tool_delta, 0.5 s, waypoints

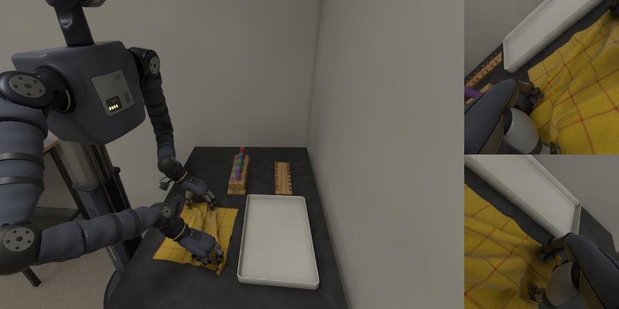R -129 670 502, 1 100 -1, 99 -1 -12, 45, tips 15 20 124, 24 79 125, 6 80 125, -10 40 63, -21 40 57. L -174 670 744, 1 100 -1, -99 1 12, 79, tips 15 0 125, 23 -95 126, 6 -92 125, -10 -40 64, -21 -39 58. Camera 685, -3 50 86, 100 7 0

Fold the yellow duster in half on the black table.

R500500501500500500524t500482500i500507500m500505500r500500502l500499502 L500505501499500500499t500500500i500500500m500502500r500500500l500500500
